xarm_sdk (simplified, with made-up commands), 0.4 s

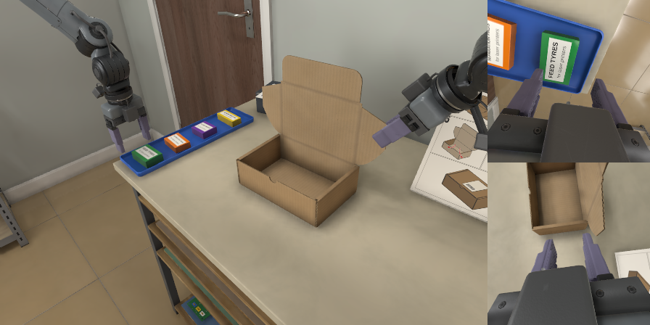R 363 -189 219, 5 65 -76, 100 1 7, 40. L 154 424 72, 1 0 -100, -100 0 -1, 72. Base. Camera -196 -421 560, 54 62 -57, 71 -70 -8
right.set_servo_cartesian([362.9, -188.7, 218.9, 174.6, -40.0, 94.3])
right.set_gripper_position(363)
left.set_servo_cartesian([153.6, 424.3, 72.4, -179.7, -0.1, -89.8])
left.set_gripper_position(650)
base.move(0.0, 0.0, 0.0)

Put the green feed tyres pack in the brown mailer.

right.set_servo_cartesian([360.1, -187.1, 217.7, 174.8, -40.1, 94.3])
left.set_servo_cartesian([150.2, 426.0, 72.2, -179.9, 0.0, -89.8])
base.move(14.5, -9.3, -1.4)
